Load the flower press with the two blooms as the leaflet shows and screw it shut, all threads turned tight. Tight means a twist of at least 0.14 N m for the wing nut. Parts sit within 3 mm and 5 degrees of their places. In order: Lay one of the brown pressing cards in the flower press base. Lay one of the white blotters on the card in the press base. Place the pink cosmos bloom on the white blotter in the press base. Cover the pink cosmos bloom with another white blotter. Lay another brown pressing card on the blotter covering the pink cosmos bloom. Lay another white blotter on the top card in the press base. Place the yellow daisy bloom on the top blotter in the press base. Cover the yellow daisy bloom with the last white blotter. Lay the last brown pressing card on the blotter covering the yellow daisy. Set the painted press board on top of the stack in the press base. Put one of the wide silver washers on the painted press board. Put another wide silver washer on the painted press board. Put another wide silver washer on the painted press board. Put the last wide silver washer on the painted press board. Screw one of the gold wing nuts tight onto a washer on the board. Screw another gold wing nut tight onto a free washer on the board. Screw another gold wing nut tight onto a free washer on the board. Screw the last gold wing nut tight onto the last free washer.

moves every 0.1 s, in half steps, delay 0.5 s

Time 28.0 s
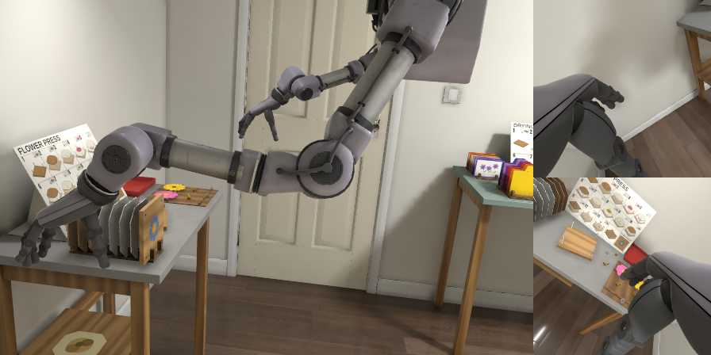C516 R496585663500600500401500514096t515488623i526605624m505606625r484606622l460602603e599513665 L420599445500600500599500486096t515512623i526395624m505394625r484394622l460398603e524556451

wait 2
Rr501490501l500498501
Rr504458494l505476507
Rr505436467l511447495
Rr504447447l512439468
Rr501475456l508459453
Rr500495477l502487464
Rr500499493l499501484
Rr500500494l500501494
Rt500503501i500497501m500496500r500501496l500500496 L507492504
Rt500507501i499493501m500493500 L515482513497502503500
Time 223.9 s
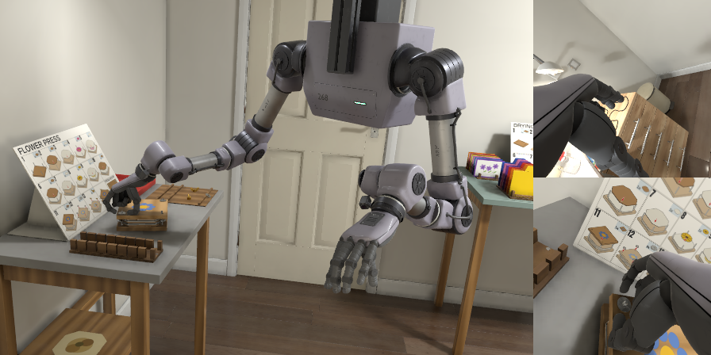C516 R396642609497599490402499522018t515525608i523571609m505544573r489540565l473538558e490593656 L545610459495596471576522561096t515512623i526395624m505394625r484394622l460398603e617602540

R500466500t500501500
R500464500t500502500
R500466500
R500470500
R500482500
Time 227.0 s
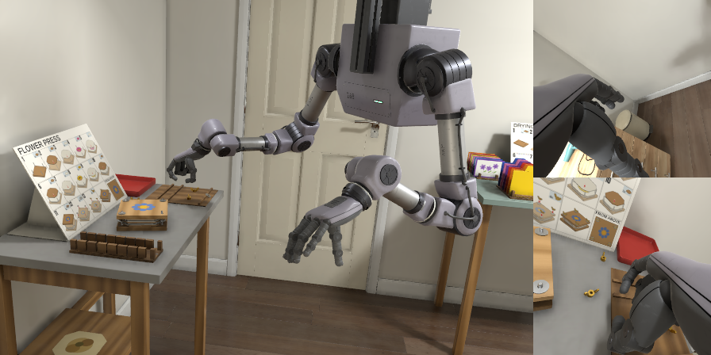C516 R431632671493599490415499553019t515523608i523570610m505544574r489540566l473538559e533589693 L529610483487596474591522536096t515512623i526395624m505394625r484394622l460398603e622602539

R547534555493568519500
R549530555495566524500
R547526553497564524500
R547522548499556525500
R540520542502548523500
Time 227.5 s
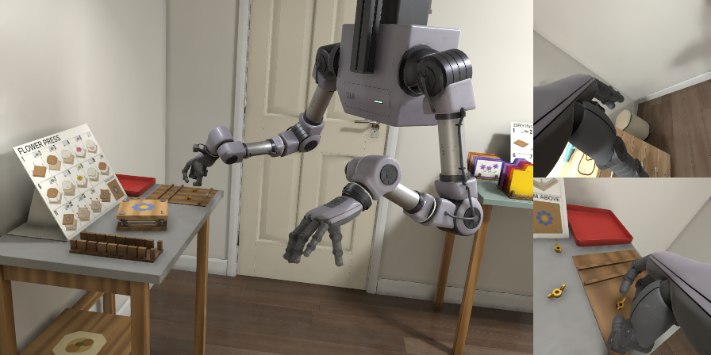C516 R439638681480597487450502587019t515523608i523570610m505544574r489540566l473538559e538589695 L529610483487596474591522536096t515512623i526395624m505394625r484394622l460398603e622602539

R531522531501534517500
R519524520501522511500
R508516508
R502506501499504502500
R500500500
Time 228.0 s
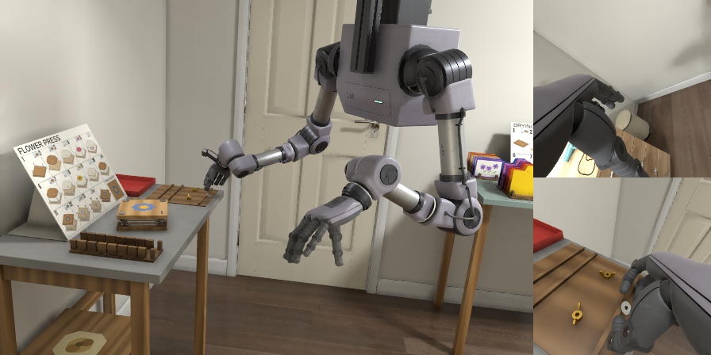C516 R451644695456590501503500600019t515523608i523570610m505544574r489540566l473538559e547590695 L529610483487596474591522536096t515512623i526395624m505394625r484394622l460398603e622602539

R500500500500500500500
R500502500
R496510501
R491520502
R489526501
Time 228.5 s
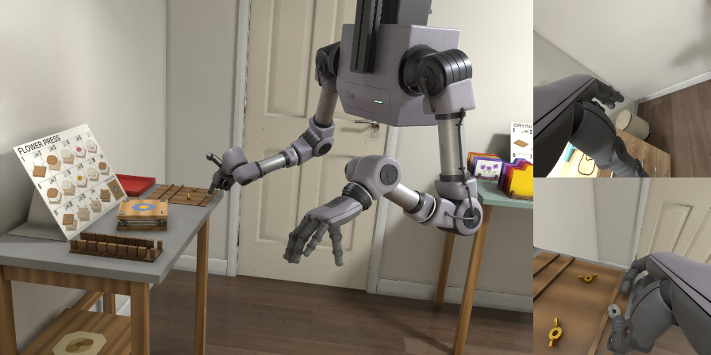C516 R454648699451587508517500599019t515523608i523570610m505544574r489540566l473538559e550592693 L529610483487596474591522536096t515512623i526395624m505394625r484394622l460398603e622602539

R491528502
R496518501
R500508500
hold
Ri500501501
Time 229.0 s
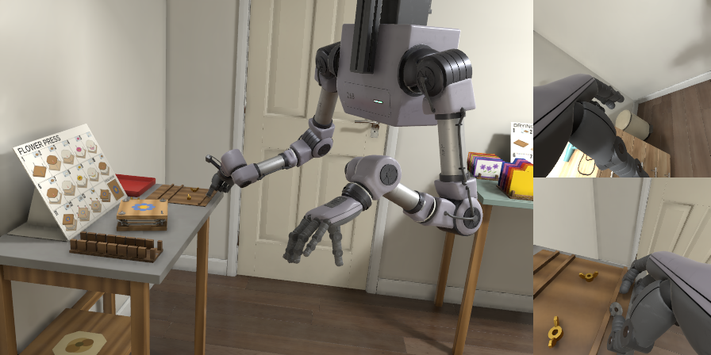C516 R453651699451587508517500599019t515523608i523570610m505544574r489540566l473538559e549593691 L529610483487596474591522536096t515512623i526395624m505394625r484394622l460398603e622602539

Rt500501500i500499501
Rt500504500i499496501
Rt500504500
Rt500504500i499496500
R499502498500498500500i499495500
Rt500502500
Rt500502500i499496501
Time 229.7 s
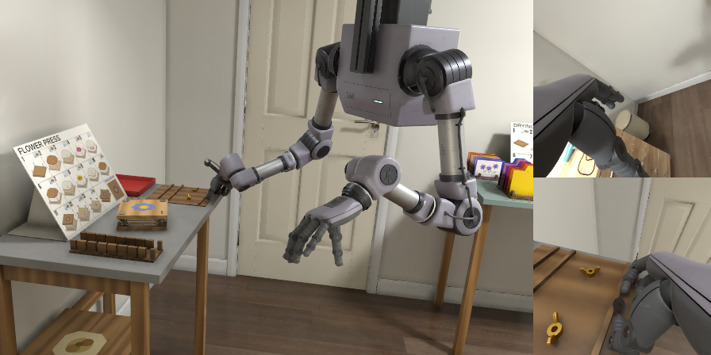C516 R452654699451587509517500599018t515523608i523569609m505544574r489540566l473538559e549594689 L529610483487596474591522536096t515512623i526395624m505394625r484394622l460398603e622602539

Rt500503500i500496501
Rt500503500i500496501
Rt500499500i500500501
Rt501501499i500499499m500500499
Rt501503498i500497498m500500497r500500497l500500497
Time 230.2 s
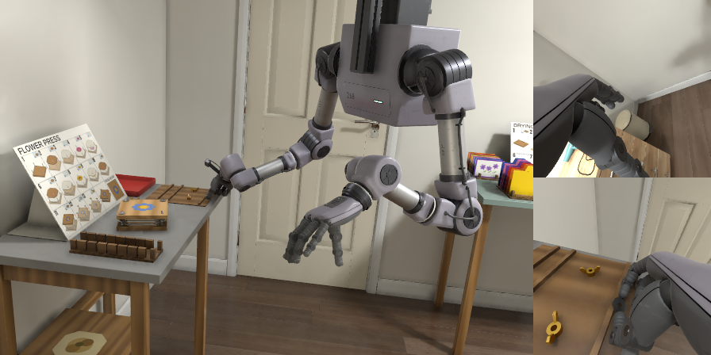C516 R452654699451587508516499599010t515528608i522562609m505544574r489540566l473538559e549594689 L529610483487596474591522536096t515512623i526395624m505394625r484394622l460398603e622602539

hold
Rt500504499i499496499m500500497r500500497
Rm500500497r500500497l500500498
Rm500500497l500500498
Rm500500497r500500497l500500498
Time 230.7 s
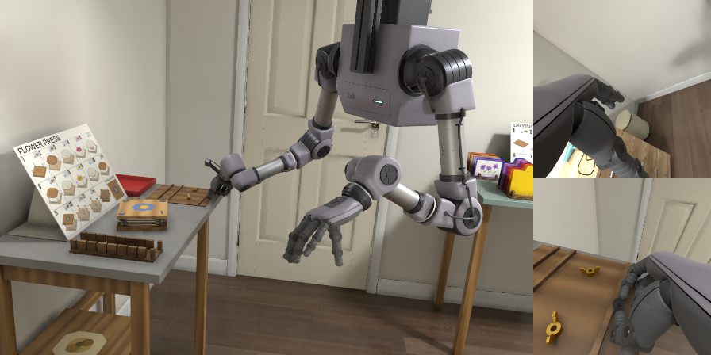C516 R452654700451587508516500599008t515529608i522560609m505544574r489540566l473538559e549594689 L529610483487596474591522536096t515512623i526395624m505394625r484394622l460398603e622602539

R499498498
R496486486501500498500m500500497r500501498l500501498
R488470468500498494500
R478458438499494489500
R470454413500490484500t501505499i499495498m500501498r500501499l500501499
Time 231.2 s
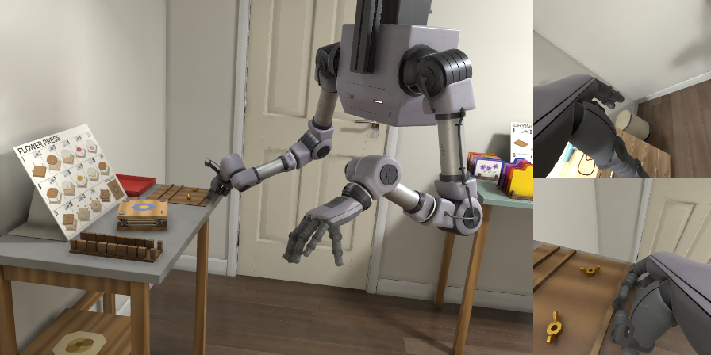C516 R452654699451587508516500599007t515530608i522560609m505544569r489540561l473538555e549594689 L529610483487596474591522536096t515512623i526395624m505394625r484394622l460398603e622602539

R464462390500488479500
R459472378500486477500
R458474370500486477500
R455474363501486475500
R454474360499486475500
